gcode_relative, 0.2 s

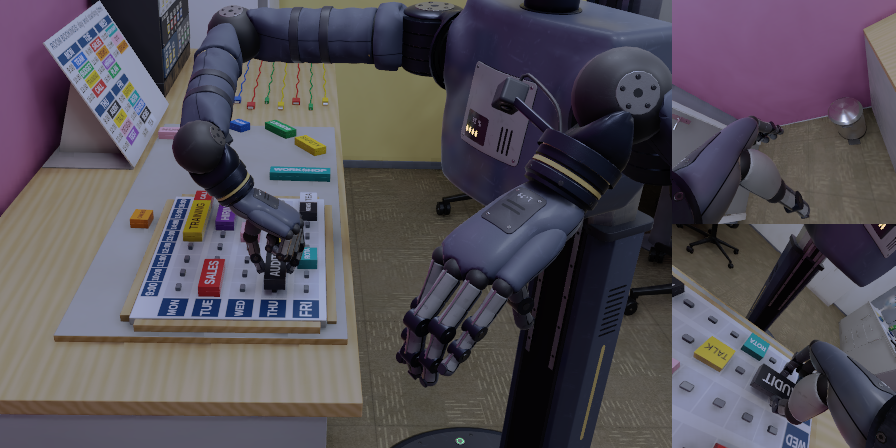R 383 -146 58, 0 0 -100, -88 47 0, 16, tips 15 24 124, 16 66 125, 7 45 63, -10 42 56, -22 42 51. L 440 360 276, 0 0 -100, -100 0 0, 96, tips 15 12 123, 21 -106 124, 4 -106 125, -13 -107 122, -28 -104 102. Base. Camera 790 743 638, -44 -77 -46, -88 48 3

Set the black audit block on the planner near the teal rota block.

T1 G91 G1 X0.5 Y-0.7 Z-9.5 A0.0 B0.0 C0.0 S0.8
